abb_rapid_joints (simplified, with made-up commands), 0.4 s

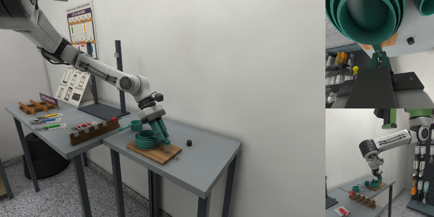R joints -83 77 125 125 107 39 26, 710 54 77, 20 -53 -83, 93 36 0, 15. Torso joints 527. Base. Camera 415 -465 388, 47 83 -32, 87 -50 -1
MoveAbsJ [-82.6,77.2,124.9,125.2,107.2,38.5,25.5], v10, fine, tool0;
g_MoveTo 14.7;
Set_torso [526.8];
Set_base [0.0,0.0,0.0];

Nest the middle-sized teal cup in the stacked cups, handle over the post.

MoveAbsJ [-82.7,77.2,124.9,125.3,107.2,38.5,25.6], v10, fine, tool0;
g_MoveTo 31.7;
Set_base [0.2,-0.1,0.0];
